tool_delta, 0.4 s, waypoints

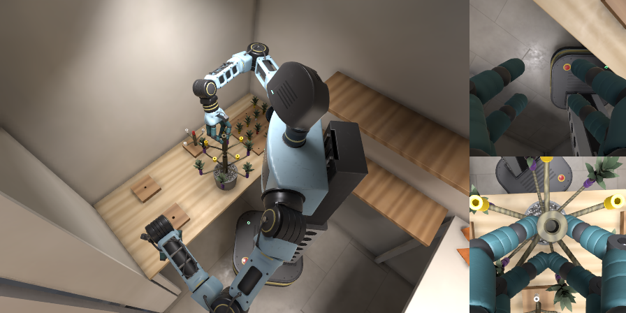R -47 846 660, 26 91 -33, -73 -4 -69, 13, tips 19 -12 130, 19 16 131, -19 5 127, -19 -5 127. L -225 1007 255, 0 100 0, 11 0 99, 39, tips 19 27 131, 19 -28 131, -19 -28 131, -19 28 131. Base. Camera 1201, 1 83 56, 100 -1 0

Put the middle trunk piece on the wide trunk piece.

R499501506500500500487t500528484i500454463m500467473r500534472 L500500500500500500501t500500500i500500501m500500501r500500500 B500500500
